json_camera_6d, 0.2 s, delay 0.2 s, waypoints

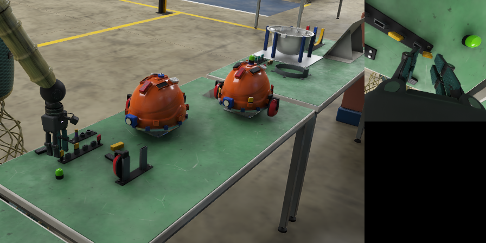R -461 101 1637, -5 90 43, -37 38 -85, 39. Base. Camera 875, 5 -90 -43
{"arm": {"position": [-0.461, 0.101, 1.637], "rotation": [0.928, 0.203, -0.312, -0.368, 0.385, -0.846], "gripper": 0.039}, "base": [0.000, 0.000, 0.000]}

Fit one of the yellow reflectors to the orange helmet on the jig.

{"arm": {"position": [-0.461, 0.101, 1.637], "rotation": [0.928, 0.207, -0.310, -0.369, 0.389, -0.844], "gripper": 0.002}, "base": [0.000, 0.000, 0.000]}
